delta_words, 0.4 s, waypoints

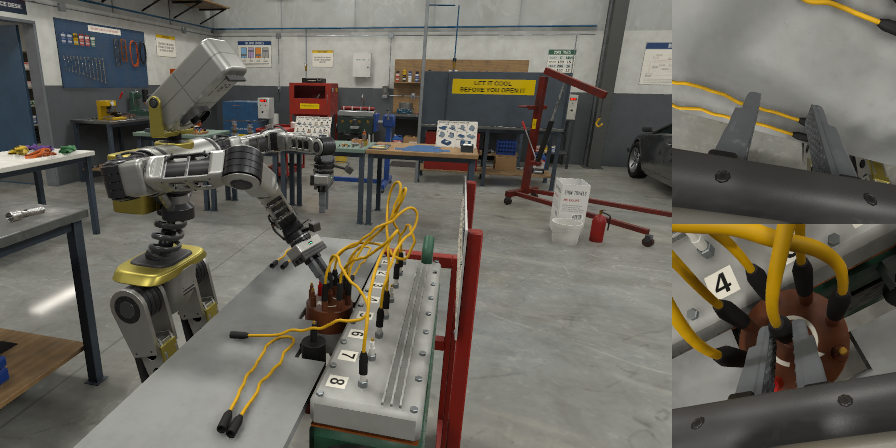R -17 518 1214, 58 75 -32, -49 1 -87, 16. L -35 413 1588, 0 100 0, -16 0 -99, 41. Base. Camera 610, 0 28 96, 100 -2 0

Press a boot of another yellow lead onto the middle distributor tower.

R left 2 down 6 tipleft 1 close 16 L right 0 B499500500
